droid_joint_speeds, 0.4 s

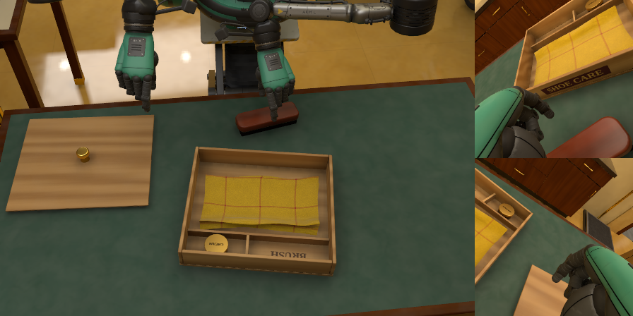R joints 120 75 -81 129 -104 88 -120, 478 -246 203, 1 0 -100, 99 -12 1, 34, tips 15 13 125, 15 80 125, 6 43 74, -10 40 66, -21 39 59. L joints 115 27 -95 133 65 -102 117, 399 20 84, 0 1 -100, -97 -25 0, 49, tips 15 -3 124, 15 -90 125, 6 -43 74, -10 -40 66, -22 -40 59. Torso joints 156. Base. Camera 1313 -103 1008, -63 3 -78, 5 100 0

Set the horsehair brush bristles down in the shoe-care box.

[0.01, -0.01, 0.01, 0.00, 0.01, 0.01, 0.00, 0.65, 0.000, 0.000, 0.000, 0.000, 0.000, 0.000, 0.000, 0.000, 0.000, 0.000, 0.000, 0.000, 0.000, 0.000, 0.000, 0.09, -0.07, -0.22, 0.06, -0.01, 0.11, 0.23, 0.49, 0.000, 0.000, 0.000, 0.000, 0.000, 0.000, 0.000, 0.000, 0.000, 0.000, 0.000, 0.000, 0.000, 0.000, 0.000, -0.004, 0.000, 0.000, 0.000]
